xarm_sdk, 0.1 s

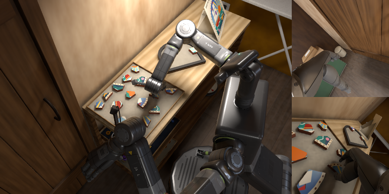R 440 -170 39, 0 0 -100, 6 -100 0, 25, tips 15 19 125, 15 74 126, 6 43 74, -10 40 66, -21 39 59. L 447 398 363, 0 -1 -100, -76 -65 1, 96, tips 15 12 123, 21 -106 124, 4 -106 125, -13 -107 122, -28 -104 102. Base. Camera 189 665 1240, 20 -54 -82, -95 -33 -1
right.set_servo_cartesian([440.2, -169.9, 38.9, -179.8, 0.0, 3.6])
right.set_gripper_position(222)
right.move_thumb(15.3, 18.6, 124.7)
right.move_index(15.2, 74.0, 126.1)
right.move_middle(6.5, 43.5, 73.9)
right.move_ring(-9.5, 40.3, 65.9)
right.move_little(-21.1, 39.2, 59.2)
left.set_servo_cartesian([447.5, 397.9, 363.4, 179.7, -0.2, -49.8])
left.set_gripper_position(850)
left.move_thumb(15.0, 12.0, 123.1)
left.move_index(21.1, -105.7, 124.2)
left.move_middle(4.0, -106.2, 125.3)
left.move_ring(-12.5, -106.9, 121.5)
left.move_little(-28.1, -104.4, 102.2)
base.move(0.0, 0.0, 0.0)

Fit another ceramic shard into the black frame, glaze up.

right.set_servo_cartesian([439.7, -170.6, 30.3, -179.9, 0.0, 3.6])
right.set_gripper_position(157)
right.move_thumb(15.3, 22.6, 124.7)
right.move_index(15.2, 65.7, 125.6)
right.move_middle(6.5, 43.5, 73.4)
right.move_ring(-9.6, 40.3, 65.4)
right.move_little(-20.9, 39.2, 59.2)
left.set_servo_cartesian([447.5, 397.8, 363.4, 179.7, -0.1, -49.8])
